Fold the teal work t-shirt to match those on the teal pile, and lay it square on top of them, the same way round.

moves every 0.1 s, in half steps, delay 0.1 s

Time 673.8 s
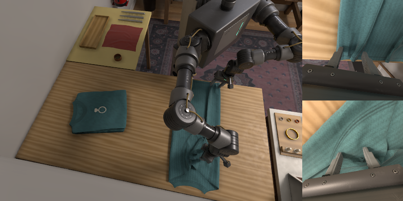C563 R564749291492600505442499418054e519654311 L597748402478597505404478519050e670662397

R475502510 L486502511500500504500e497494496
R472502511 L483502512501500507500e499496497
R470502510 L483502512501500507500
R470502510 L481504511502500505500
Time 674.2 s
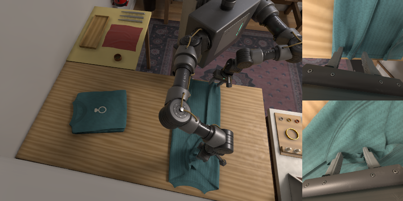C563 R558749293492600505442499418054e514655312 L595748404475597505405475519050e670663397

R472502511 L480502508502500505500
R473502513 L481502506501500507500
R474500512501500498500 L484502505501500507500
R476498513499500497500 L483502507501500507500
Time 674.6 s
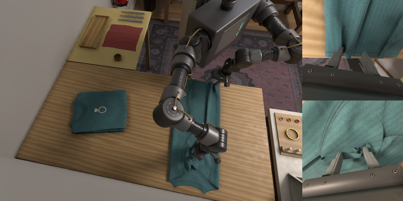C563 R552749295492600504442499418054e508655314 L591748406471596506406470519050e669665397

R479498512500500496500 L481500506502500505500
R477500511500500496500 L481500506502500505500
R477500511500500496500 L482500504501500507500
R475500510499500497500 L484502505501500507500
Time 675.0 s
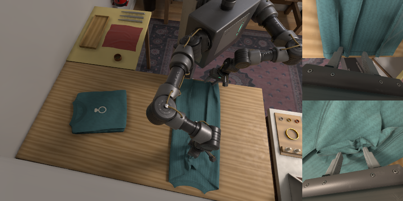C563 R548748297495600504442501418054e501656317 L587748407467594507408466518050e669667397

R478500509499500497500 L484500505501500507500
R476502508499500497500 L482500504501500507500
R476502508499500497500 L480500504501500507500
R476504508499500497500 L483500503501500507500
